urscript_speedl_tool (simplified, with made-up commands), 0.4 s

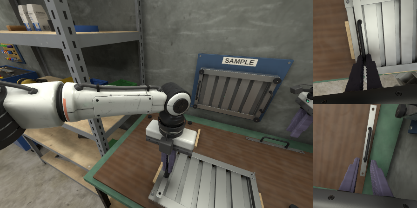R 604 392 408, -1 100 0, 38 1 92, 26. L 38 394 246, 0 100 0, 91 0 -40, 7. Base. Camera 506, 0 52 85, 100 0 0

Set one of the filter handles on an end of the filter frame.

right: speedl(in_tool([-0.010, 0.004, -0.001, 0.00, -0.01, 0.01]), a=5)
right: rq_move(204)
left: speedl(in_tool([0.001, 0.000, 0.000, 0.00, 0.00, 0.00]), a=5)
left: rq_move(255)
set_base([0.000, 0.000, 0.000])
